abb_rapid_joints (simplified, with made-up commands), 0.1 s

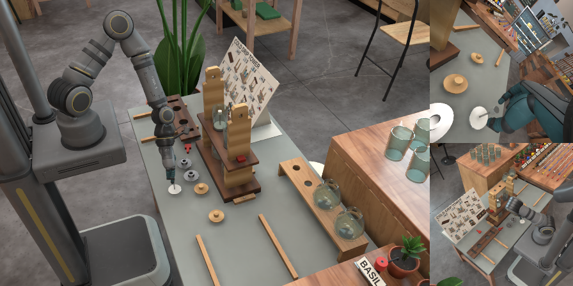R joints -34 50 -41 133 -16 18 122, 309 -153 74, -1 0 -100, -26 -97 0, 20, tips 13 17 105, 13 62 105, 5 37 62. Torso joints 576. Base. Camera 173 -1024 1011, 24 70 -67, 94 -34 -3
MoveAbsJ [-33.9,50.1,-41.4,133.0,-16.2,17.5,121.8], v10, fine, tool0;
g_MoveTo 20.1;
Set_thumb [12.8,16.7,104.6];
Set_index [12.9,62.3,105.1];
Set_middle [5.5,36.5,62.5];
Set_torso [576.5];
Set_base [0.0,0.0,0.0];

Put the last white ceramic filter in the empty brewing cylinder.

MoveAbsJ [-33.9,50.1,-41.4,133.1,-16.2,17.5,121.8], v10, fine, tool0;
g_MoveTo 14.9;
Set_thumb [12.8,21.7,104.6];
Set_index [12.9,59.3,105.1];
Set_middle [5.5,36.5,62.6];
Set_base [0.0,0.1,0.0];
